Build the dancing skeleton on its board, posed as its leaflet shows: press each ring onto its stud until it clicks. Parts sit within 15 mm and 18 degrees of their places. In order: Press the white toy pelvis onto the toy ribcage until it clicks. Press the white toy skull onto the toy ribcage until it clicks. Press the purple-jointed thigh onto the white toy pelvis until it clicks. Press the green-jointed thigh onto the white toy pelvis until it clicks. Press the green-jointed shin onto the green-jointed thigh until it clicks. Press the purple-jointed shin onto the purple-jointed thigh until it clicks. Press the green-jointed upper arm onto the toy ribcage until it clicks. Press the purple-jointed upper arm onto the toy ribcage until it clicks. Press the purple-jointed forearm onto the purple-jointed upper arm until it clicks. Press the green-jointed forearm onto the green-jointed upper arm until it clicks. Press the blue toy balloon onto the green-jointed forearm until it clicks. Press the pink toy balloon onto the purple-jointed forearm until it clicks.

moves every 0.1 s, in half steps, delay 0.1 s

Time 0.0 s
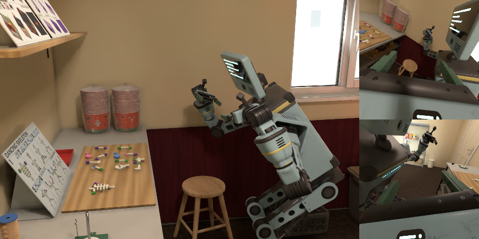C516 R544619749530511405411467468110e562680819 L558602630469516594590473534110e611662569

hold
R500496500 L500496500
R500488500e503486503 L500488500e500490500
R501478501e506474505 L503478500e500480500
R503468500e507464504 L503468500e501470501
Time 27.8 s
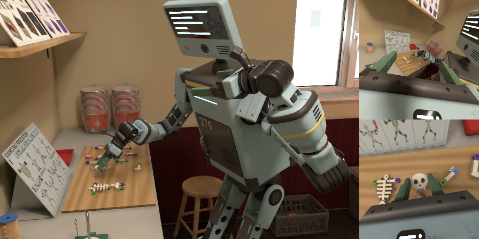C516 R404667631435574482472500596044e478645705 L519548501429516569564473572110e598605474

R468506429499510501500e412448456
R474506431500510500500e426456447
R481510435499510499500e440464444
R487514447500508500500e455470449
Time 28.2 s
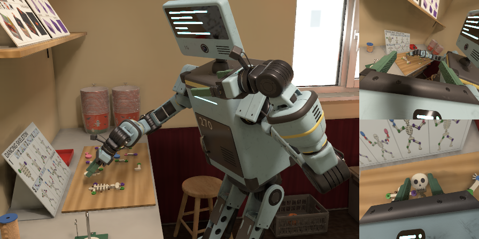C516 R396669615433573487480499598044e458634695 L519548501429516569564473572110e598605474

R493522458500508500500e465476456
R496518472e477484470
R500508486500502500500e491494486
Re499498499
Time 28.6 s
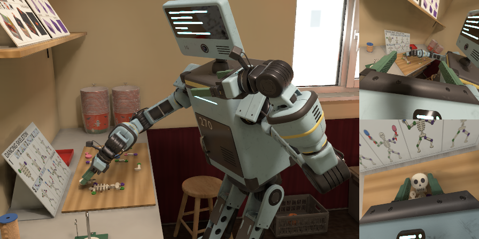C516 R394672606433573491486499599044e450629686 L519548501429516569564473572110e598605474

hold
hold
R494502483497498500500
R489504468
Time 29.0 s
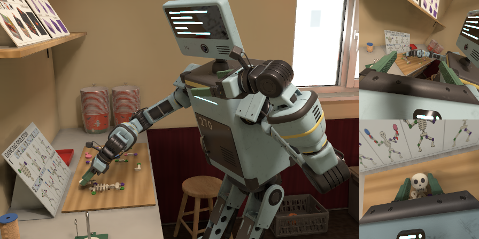C516 R394672605432573491486500599044e450628685 L519548501429516569564473572110e598605474

R492504468
R495506479e492496482
R497510489500498500500e494494492
R499512499e499496499
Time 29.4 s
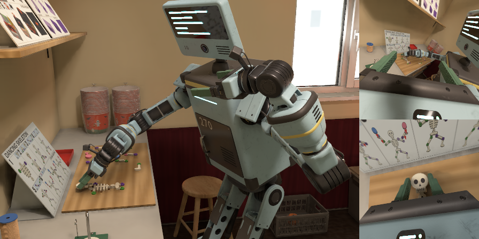C516 R392674599432573490485500599044e449629680 L519548501429516569564473572110e598605474

R500512500e499498501
R499512501e497496500
R499514501e497496500
R497514500e499496499
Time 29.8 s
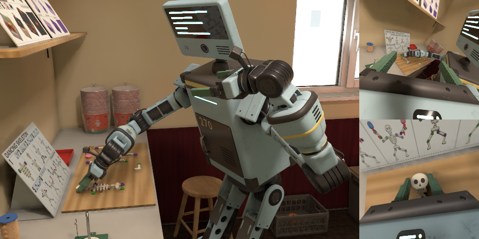C516 R392676599433573489485501599044e448628680 L519548501429516569564473572110e598605474

R500512500e499498499
hold
R500506500
R500502500498500496509
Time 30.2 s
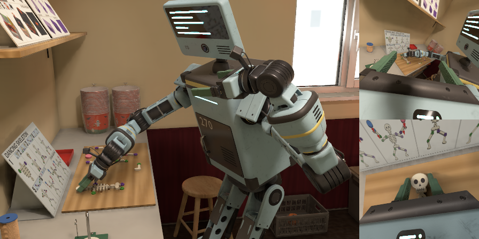C516 R392677599432573489484500599044e448627680 L519548501429516569564473572110e598605474

R501500501
R501498501
hold
R500498500
hold
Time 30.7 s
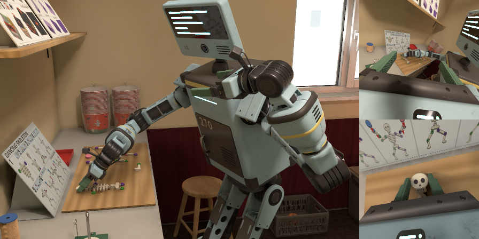C516 R392677599433574489484501599045e448627680 L519548501429516569564473572110e598605474

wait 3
R500500500
R500502500501500499514
R500502500501500499512
R500502500500500500500
hold
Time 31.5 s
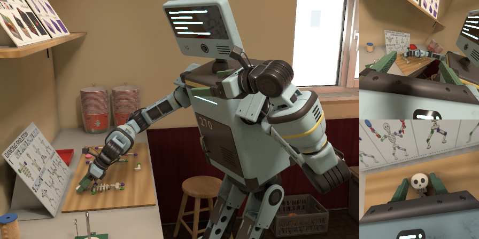C516 R392677599434574489484500599057e448627680 L519548501429516569564473572110e598605474

R500496500
R500480500
R501464501500502500495
R500464511500512500500
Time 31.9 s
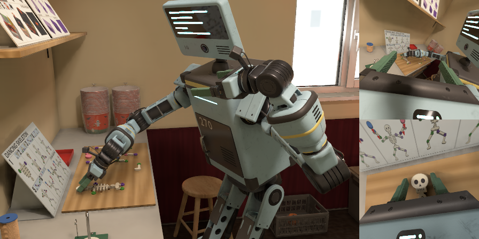C516 R392675599434574489484501599057e447626680 L519548501429516569564473572110e598605474

R499474524500524500494
R500482535501532499500
R500486544500534497495e493486499
R500488550500536497500e485470505
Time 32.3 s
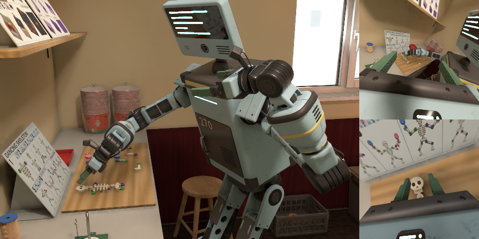C516 R392669604433574500500500600046e447625680 L519548501429516569564473572110e598605474

R499488554500538497494e486472506
R500492555500538497500e487474507
R500490555500536500500e486468509
R502492554501536499500e487464507
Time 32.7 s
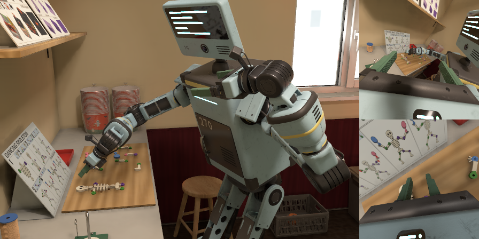C516 R392667616437576518528501596035e444619681 L519548501429516569564473572110e598605474

R500494555500538497500e487464507
R500494555499538499500e489464509
R503496555500536497500e493472510
R502492554500536497500e493474510
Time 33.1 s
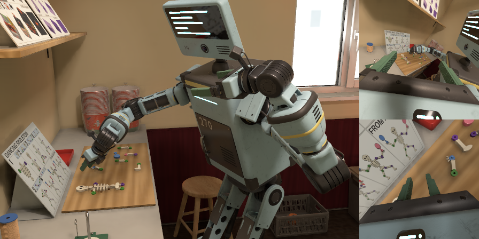C516 R392665628445576534553501585035e441612683 L519548501429516569564473572110e598605474

R502496554499538499500e496480510
R500498555499538499500
R500496555499536499500e500488514
R502500554499536499500e499484513
